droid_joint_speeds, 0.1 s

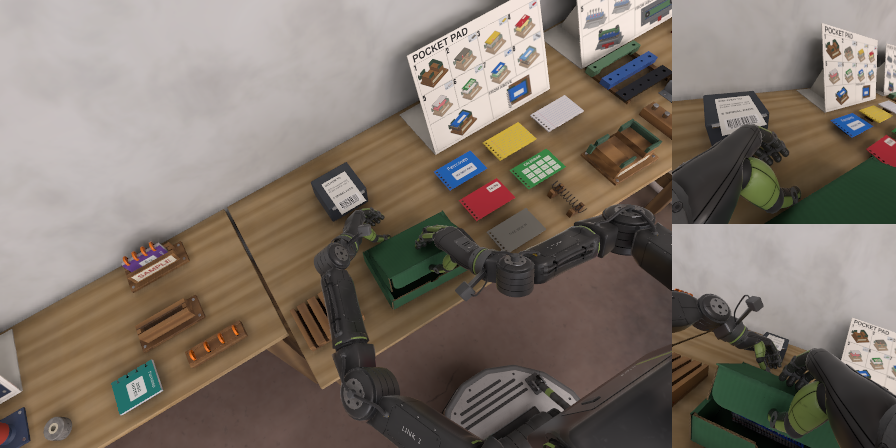R joints 56 17 -74 115 4 -83 91, 490 65 134, 34 36 -87, 94 -7 34, 41, tips 15 19 124, 21 75 125, 4 75 125, -13 76 122, -28 77 109. L joints 56 24 -50 52 94 -50 4, 646 93 54, -17 -69 -70, -97 23 2, 44, tips 15 -17 125, 21 -76 126, 4 -76 126, -13 -77 122, -28 -79 110. Torso joints 420. Base. Camera 187 324 1070, 46 -12 -88, -49 -86 -15

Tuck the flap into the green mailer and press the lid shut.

[-0.04, 0.01, -0.08, 0.02, -0.20, 0.01, 0.03, 0.59, 0.000, 0.000, 0.000, 0.000, 0.000, 0.000, 0.000, 0.000, 0.000, 0.000, 0.000, 0.000, 0.000, 0.000, 0.000, 0.00, 0.00, 0.00, 0.00, 0.00, 0.00, 0.00, 0.53, 0.000, 0.000, 0.000, 0.000, 0.000, 0.000, 0.000, 0.000, 0.000, 0.000, 0.000, 0.000, 0.000, 0.000, 0.000, 0.000, 0.000, 0.000, 0.00]
